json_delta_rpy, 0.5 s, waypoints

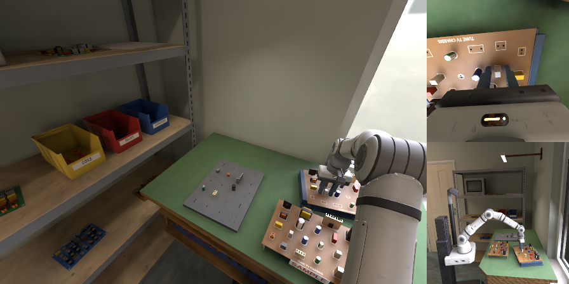R 681 -121 50, 0 0 -100, 2 100 0, 30. Base. Camera 9 176 659, 81 25 -54, 30 -96 0

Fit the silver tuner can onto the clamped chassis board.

{"arm": {"position": {"x": -0.3, "y": 30.6, "z": 55.9}, "rotation": {"roll": 0.0, "pitch": 0.0, "yaw": -1.0}}}
